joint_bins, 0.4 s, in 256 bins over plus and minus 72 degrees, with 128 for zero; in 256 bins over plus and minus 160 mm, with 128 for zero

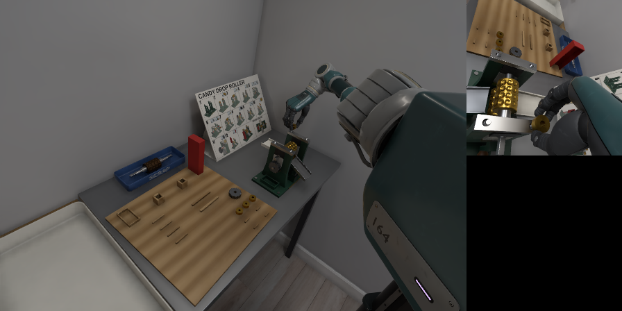R joints -57 42 92 47 92 -100 -104, -69 -690 209, 1 0 -100, 96 27 1, 17, tips 15 30 124, 24 62 126, 6 62 125, -10 43 56, -22 42 51. Torso joints 845. Base. Camera 351 146 703, -18 -78 -60, -98 14 11

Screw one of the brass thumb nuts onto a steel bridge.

128 128 128 128 128 128 128 6 128 126 129 128 129 128 128 129 129 128 128 128 128 128 128 128 128 128 128
